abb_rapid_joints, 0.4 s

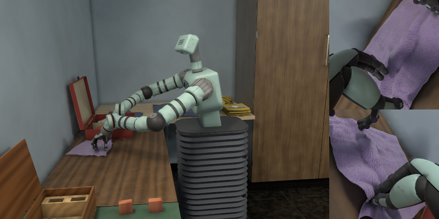R joints 78 28 -74 72 64 -60 66, 619 -4 34, -1 1 -100, 93 37 -1, 0, tips 12 32 105, 17 41 105, 2 40 105. L joints 62 41 -53 76 68 -59 37, 641 144 35, 2 -1 -100, -90 43 -2, 44, tips 12 -11 104, 18 -68 105, 3 -67 106. Torso joints 206. Base. Camera 361 1755 625, -5 -97 -23, -100 6 -3
T_ROB_R: MoveAbsJ [77.7,28.0,-74.0,71.8,63.8,-60.2,66.1], vmax, fine, tool0;
T_ROB_R: g_MoveTo 0.0;
T_ROB_R: Set_thumb [11.9,31.5,105.5];
T_ROB_R: Set_index [16.8,40.9,105.1];
T_ROB_R: Set_middle [1.7,40.3,104.8];
T_ROB_L: MoveAbsJ [62.0,41.0,-52.8,76.3,67.7,-59.2,37.4], vmax, fine, tool0;
T_ROB_L: g_MoveTo 43.7;
T_ROB_L: Set_thumb [12.3,-11.0,104.0];
T_ROB_L: Set_index [17.6,-67.6,105.0];
T_ROB_L: Set_middle [3.4,-66.9,105.6];
Set_torso [206.3];
Set_base [0.0,0.0,0.0];

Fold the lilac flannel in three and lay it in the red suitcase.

T_ROB_R: Set_thumb [15.2,56.5,94.6];
T_ROB_R: Set_index [16.2,27.5,98.7];
T_ROB_R: Set_middle [3.6,34.1,101.5];
T_ROB_L: MoveAbsJ [62.3,39.9,-53.0,74.2,67.6,-58.0,35.7], vmax, fine, tool0;
T_ROB_L: g_MoveTo 43.8;
T_ROB_L: Set_thumb [12.5,-11.0,104.1];
T_ROB_L: Set_index [17.5,-67.6,104.9];
T_ROB_L: Set_middle [3.5,-67.1,105.6];
Set_base [0.1,0.0,0.0];
